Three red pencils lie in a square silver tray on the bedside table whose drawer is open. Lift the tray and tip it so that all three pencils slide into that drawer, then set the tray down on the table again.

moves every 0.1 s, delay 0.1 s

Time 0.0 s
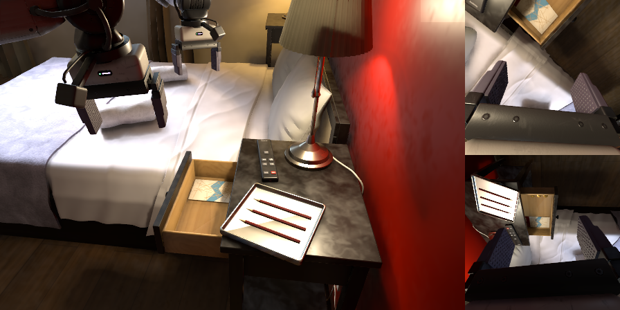C534 R459560363508599509400508496094e382518324 L476575463500599488410494456094e443532544

hold
R500503500 L500502500
R500509500e500509500 L500509500e500509500
R500517500e500518500 L500518500e500518500
R499525500e500524500 L499525500e500524500
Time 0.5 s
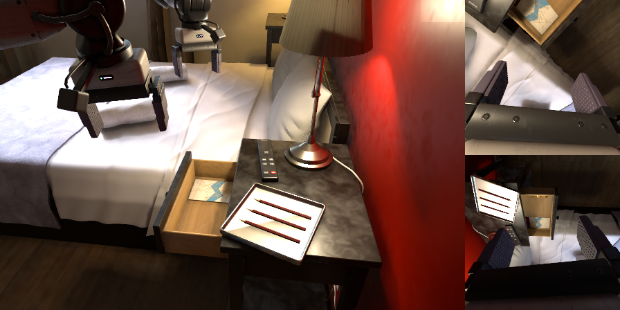C534 R459563363508599509400508496094e382519324 L476578463500599488410494456094e443533544

R500528500e499524501 L500527500e499524500
R500526500e499523501 L500526500e499523500
R500522500e500522500 L500522500e500522500
R500521500e500522500 L500521500e500522500
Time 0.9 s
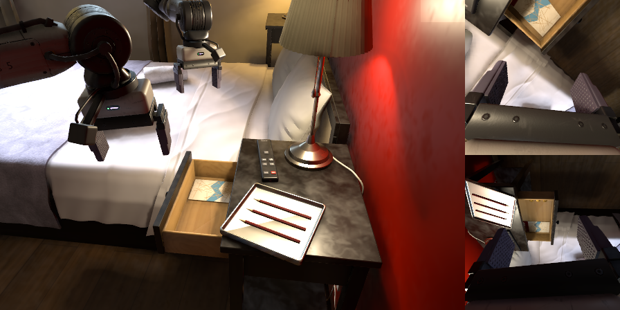C534 R459574363508599509400508496094e382529324 L476588464500599488410494456094e443543544

R500519500e500521500 L500519500e501521500
R500513500e501518499 L500513500e502518500
hold
hold
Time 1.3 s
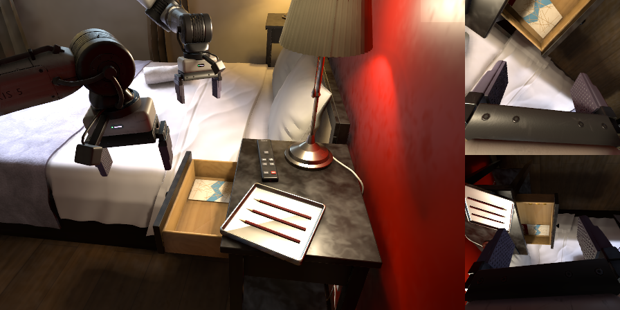C534 R459580363508599509400508496094e382538324 L475595464500599488410494456094e443552544

hold
hold
hold
R509508501498495498486 L500501500
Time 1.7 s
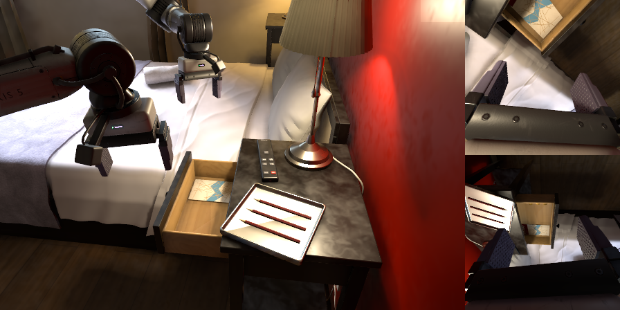C534 R459580363508599509400508496094e382538324 L476595464500599488410494456094e444552544

R519516502495490495473
R532523504492485492500
R540528505490481490460
R548531506487478489464
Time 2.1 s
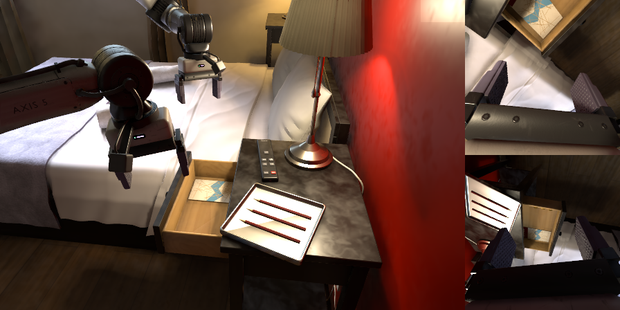C534 R468587364515599503403515480084e386541327 L476595464500599488410494456094e444552544

R552533506485476489460
R554534507483475489500
R553535507482475490464
R551537506481476491500e535507529
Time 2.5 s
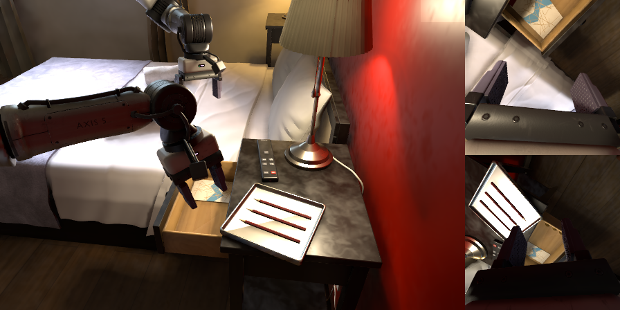C534 R489601367530595490419520445048e399548337 L476595463500599488410494456094e444552544

R548538504481477492500
R542539501481478493500
R533538500482481495500
R523535499486486496500
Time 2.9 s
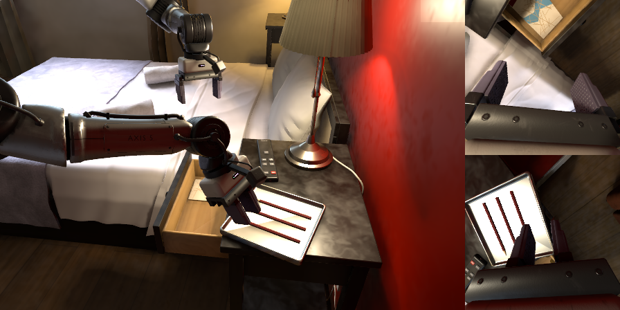C534 R508617368545587478443509419026e413551350 L476595464500599488410494456094e444552544

R516529498490491497500
R510522497
R506516498498498499500
hold
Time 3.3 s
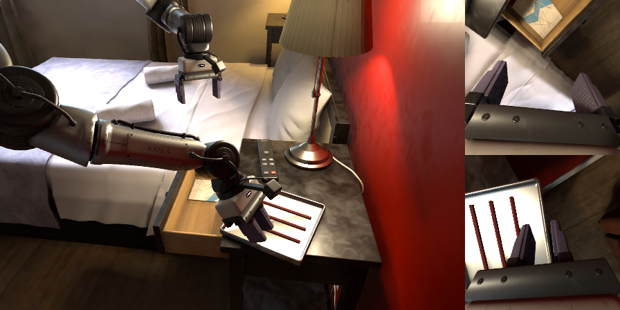C534 R514628367550582473452500412026e420553362 L476595464500599488410494456094e444552544

R500503499500500500500
hold
hold
hold
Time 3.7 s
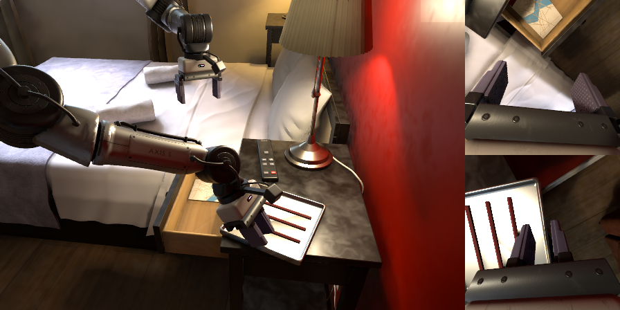C534 R514629367551582473452500412026e420553364 L476595463500599488410494456094e444552544

R500502500
R500505500
R500506500
R500506500
R500506500
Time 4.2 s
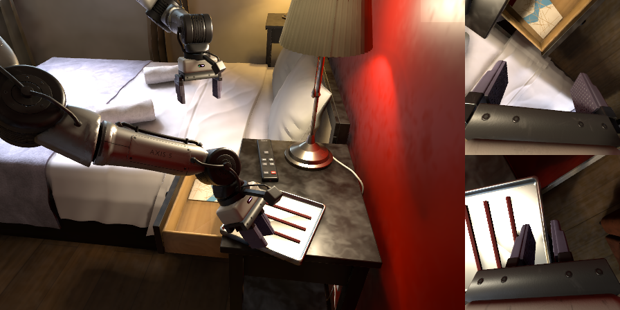C534 R514631367551582473452500412026e421554365 L476595464500599488410494456094e444552544

R500505500
R500505500
R500505500
R500506500
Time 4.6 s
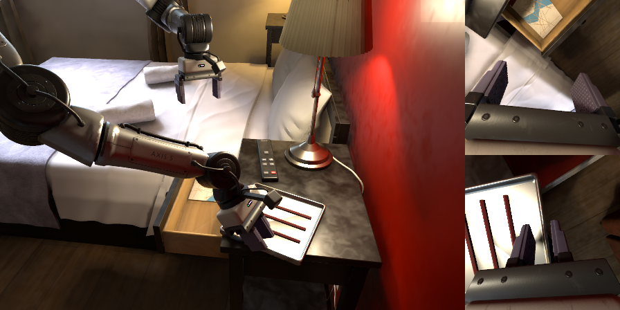C534 R514633367551582473452500412026e421554367 L476595464500599488410494456094e444552544

R500506500
R500506500
R500500500
hold
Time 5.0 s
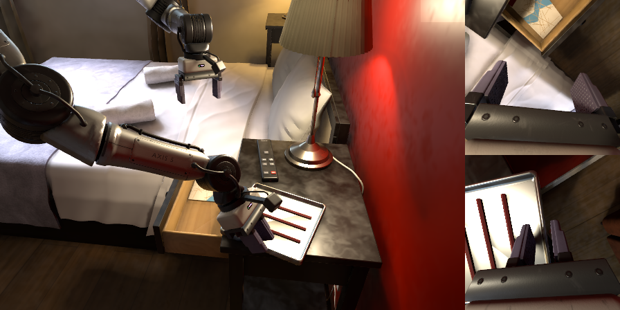C534 R514634367551582473453501412025e422554368 L476595463500599488410494456094e444552544

hold
hold
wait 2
R499500500500500500487
R499501500500500500474
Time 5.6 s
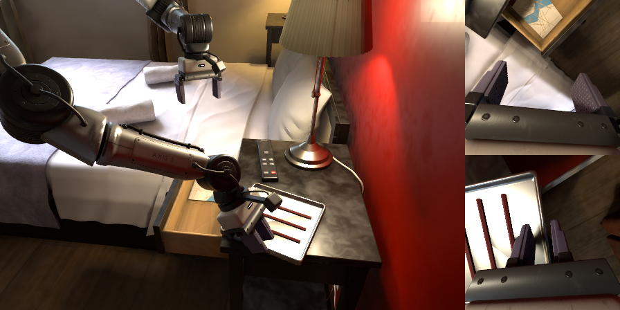C534 R514634367551582473452500412026e422554368 L476595463500599488410494456094e444552544

hold
hold
hold
hold
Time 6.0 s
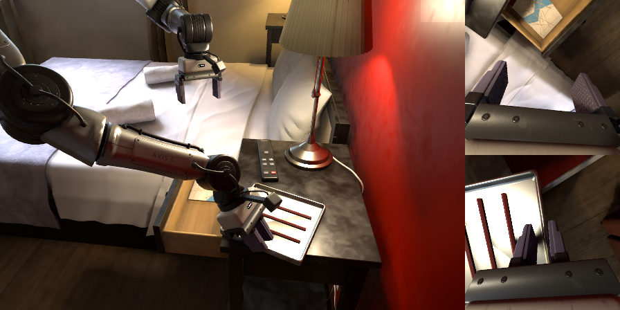C534 R514634367551582473453500412016e422554368 L476595464500599488410494456094e444552544

hold
hold
hold
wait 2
R500495500
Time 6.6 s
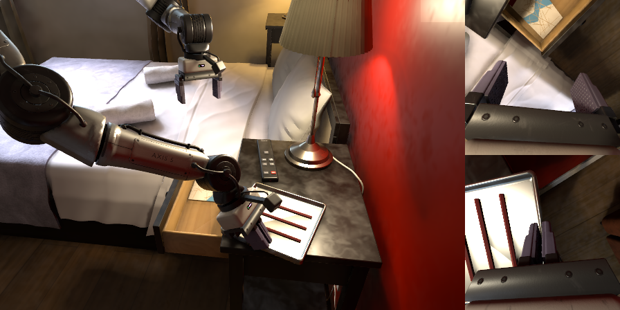C534 R514634367551582473452500412004e422554368 L476595463500599488410494456094e444552544

R500488500
R501479500
R501475500
R501482500
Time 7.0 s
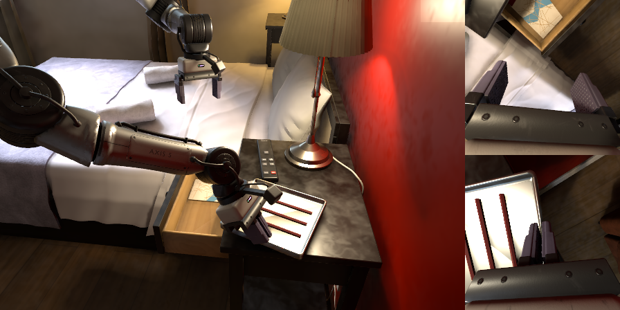C534 R514629367550582472452499412004e421554364 L476595464500599488410494456094e444552544

hold
R500499501
hold
R501499500
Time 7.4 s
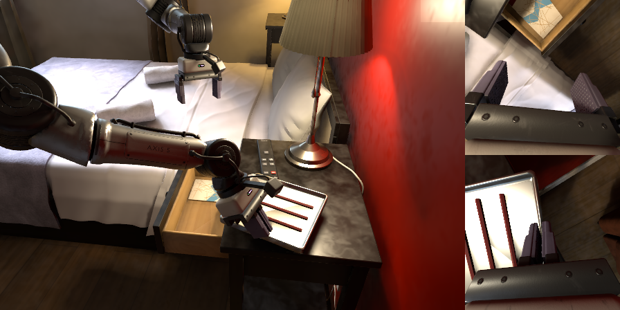C534 R514626367550582472452500412004e419553361 L476595464500599488410494456094e444552544

R502497502501496499500
R504495505501490499500
R506494507501484500500
R508494509500480500500
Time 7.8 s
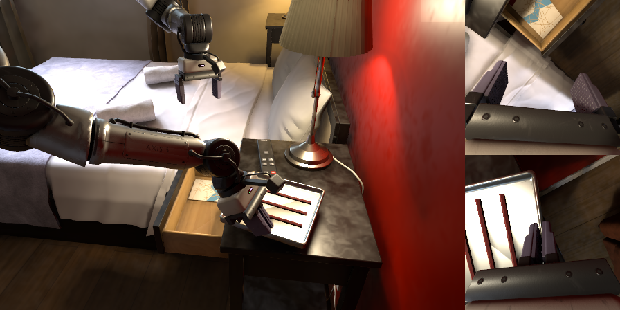C534 R515625368553582477461500408004e419552360 L476595464500599488410494456094e444552544

R510493513500477499500
R510493517500474499500
R510494519499473500500e512486495
R510494520498473500500
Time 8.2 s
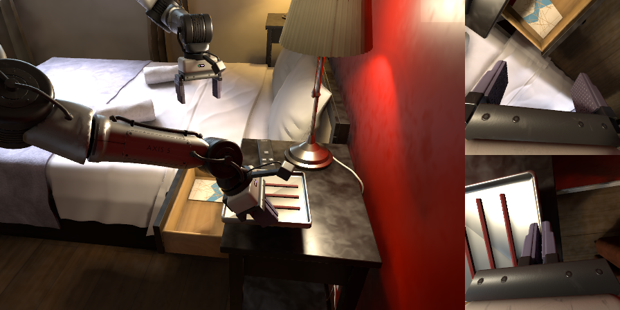C534 R519622374558582496495499400004e421549358 L476595464500599488410494456094e444552544

R509493523498473499500
R507493526498473499500
R506494528497473499500
R506494529496473498500
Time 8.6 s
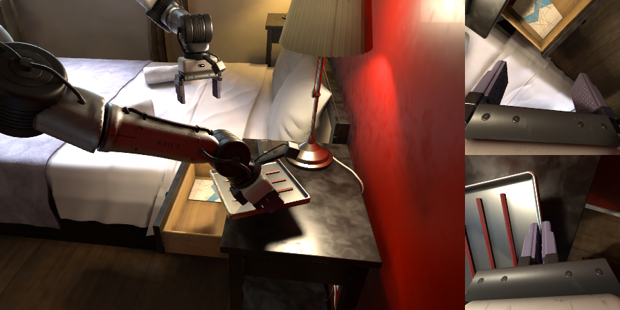C534 R522620384556581515533494406004e426544358 L476595464500599488410494456094e444552544

R504493531496473497500
R502493532496473497500
R501493532495473496500
R500492533495473494500
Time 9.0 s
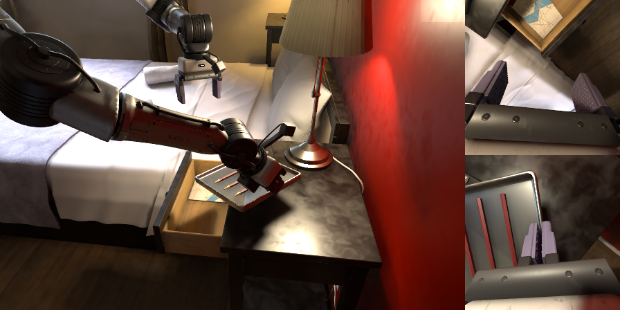C534 R523618396551581530566486426004e431542361 L476595463500599488410494456094e444552544

R498492532495474493500
R495493532495475492500
R492492531495476490500
R490491530495476488500e499499497
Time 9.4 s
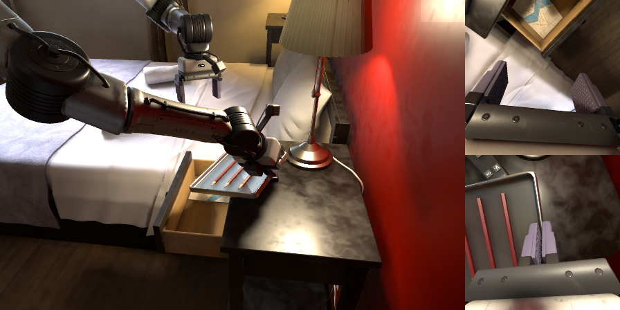C534 R522615410547578541585473456004e432542365 L476595463500599488410494456094e444552544

R488490527495478485500e496499492
R486490524495482482500e492502488
R483491520495488480500e486506485
R481490518496492478500e477516486
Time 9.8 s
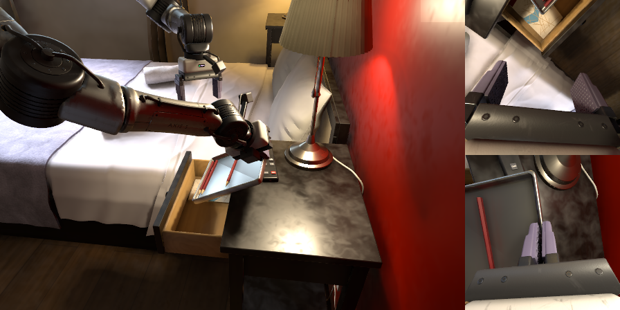C534 R517611421551570549585449484004e430542362 L476595463500599488410494456094e444552544

R479490516497496478500e462533493
R477491514498498477500e450545501
R475491511498500476500e444547510
R473492510497501474500
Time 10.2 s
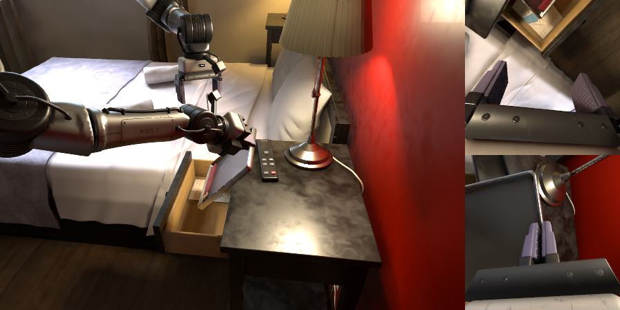C534 R508607427569553550565424492004e416554359 L476595464500599488410494456094e444552544

R470492509497501473500
R467495508497500472500
R465497507496500472500
R464499506496501473500
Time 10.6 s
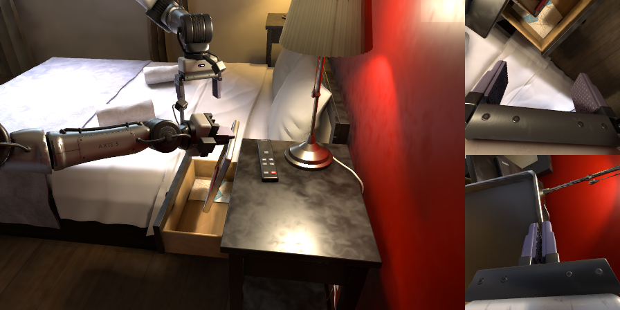C534 R496604430584525548531405495004e391571368 L476595464500599488410494456094e444552544

R463500507497501473500
R463502507497500473500
R463505506496500473500
R464507505496500473500
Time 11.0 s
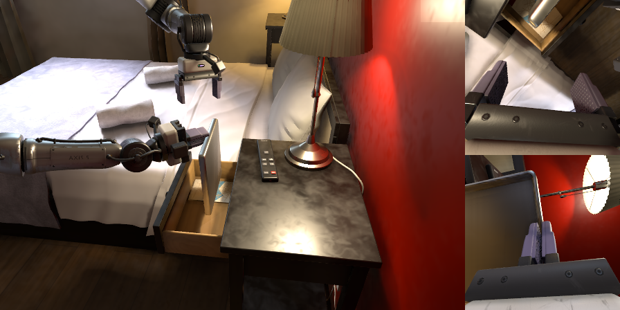C534 R480605433588494546492400500004e369579383 L475595464499599488410494456094e444552544

R465509505497500473500
R469509504498500476500
R474508504498500480500
R481507503498500485500
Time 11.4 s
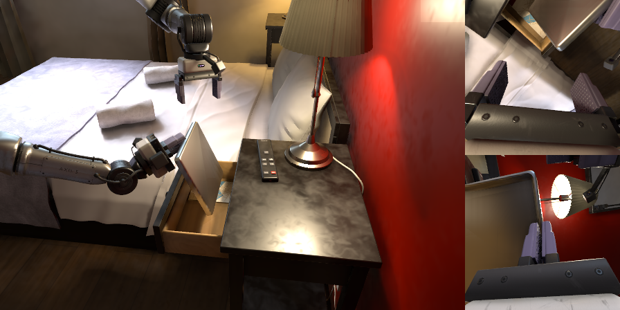C534 R466609434581465547458409505004e362581394 L476595464500599488410494456094e444552544

R487505502499500490500
hold
hold
hold
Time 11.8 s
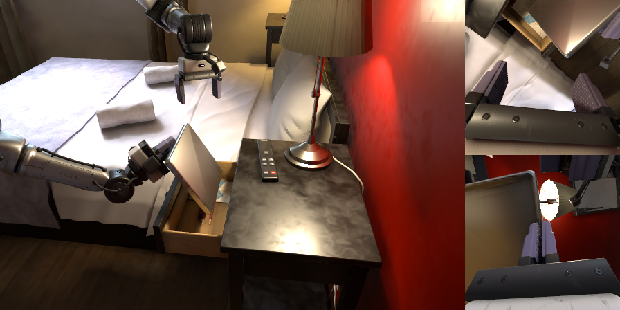C534 R462611435577457547448415506004e363581397 L476595464500599488410494456094e444552544

hold
hold
R501499500
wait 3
R505497498500500505500
R511495495501500511500
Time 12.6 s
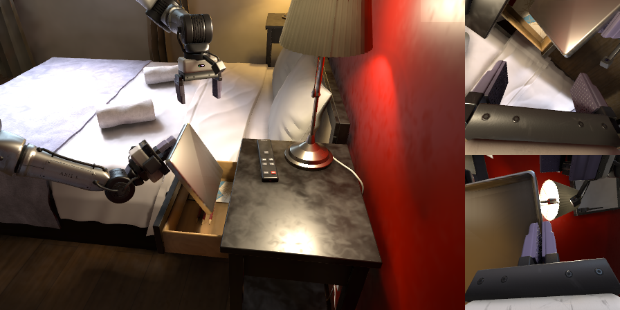C534 R462611435577457547448415506004e364581397 L476595464500599488410494456094e444552544

R518493492502500518500
R523492491503501523500e494498479
R528491489504502527500
R530492487505502528500
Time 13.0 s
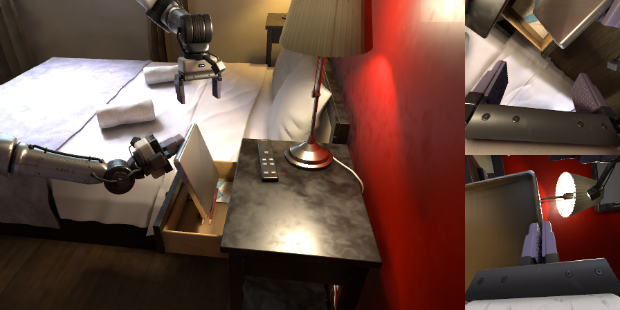C534 R469609432585476546471404504004e360581391 L476595464500599488410494456094e444552544

R532493485505503529500
R534494483505504530500
R535495480506506530500
R535497478506507529500
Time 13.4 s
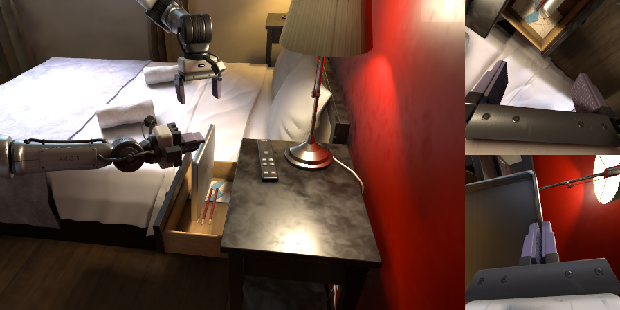C534 R481606427590510542513401497004e367578378 L476595464500599488410494456094e444552544

R534499476507508529500
R532500473508509528500e544483475
R531502470509512527500
R528504469509514526500
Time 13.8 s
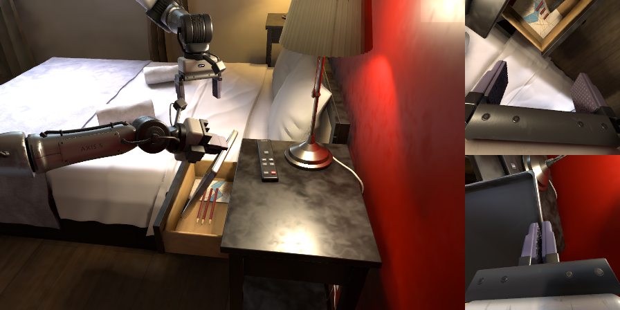C534 R495605417583543535551415483004e385572365 L476595464500599488410494456094e444552544

R526504468510516524500
R524505466512518522500
R522506465512521520500
R519507464512523518500
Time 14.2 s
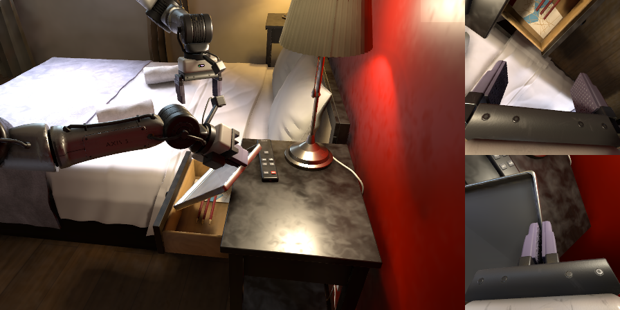C534 R506607404571565526570441459004e398567363 L476595464500599488410494456094e444552544

R516508464512524515500
R514509464513526512500
R512509465513527510500
R510511467512528508500
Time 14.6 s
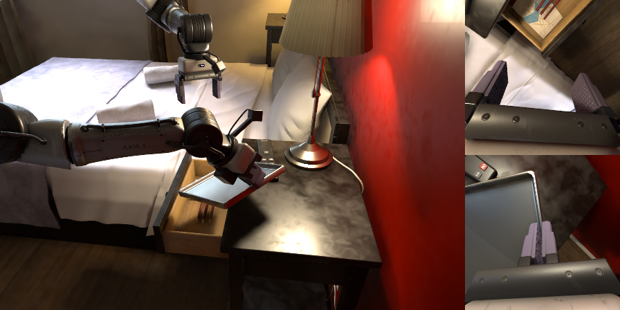C534 R514611389562577516560466428004e405565367 L476595464500599488410494456094e444552544

R508512469511528507500
R506513472511528505500
R504514475511529503500
R503516478510529502500
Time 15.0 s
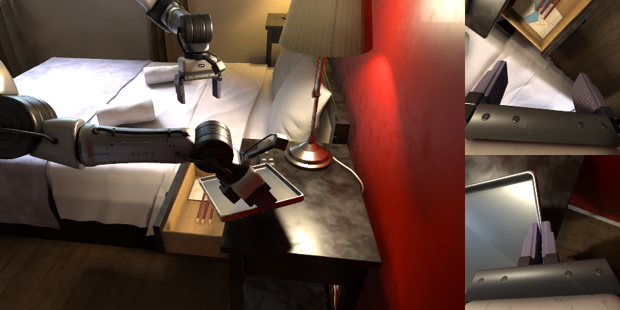C534 R517616376559581505528485405004e410565372 L476595464500599488410494456094e444552544

R502518483508528501500
R503518487507525500500
R503519491505519499500
R504519495504513499500
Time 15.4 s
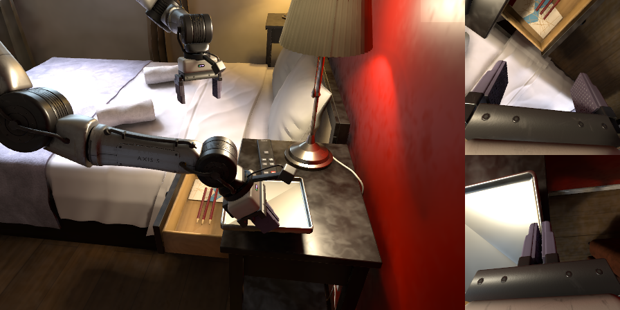C534 R518623368557582491489497401004e413565379 L476595464500599488410494456094e444552544

R505519499502507500500
R506517502
R504513503
R502509502
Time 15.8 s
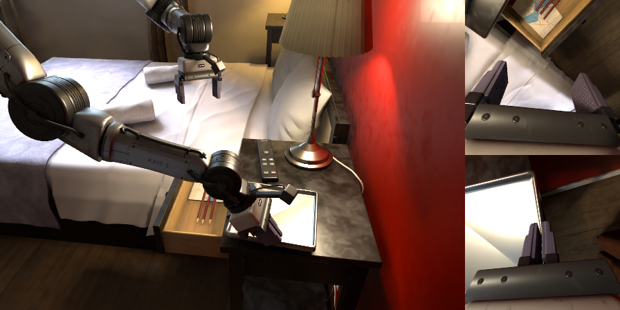C534 R520632368555582486477500403004e420561383 L476595464500599488410494456094e444552544

R500504501
hold
hold
R500500500
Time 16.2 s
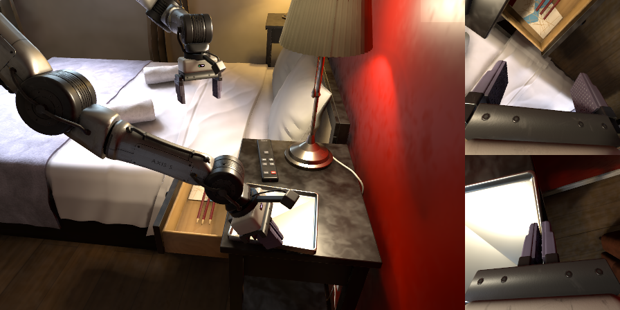C534 R521634368556582487477500403004e422560384 L476595463500599488410494456094e444552544

hold
R500500500499500500510
R500500500
hold
hold
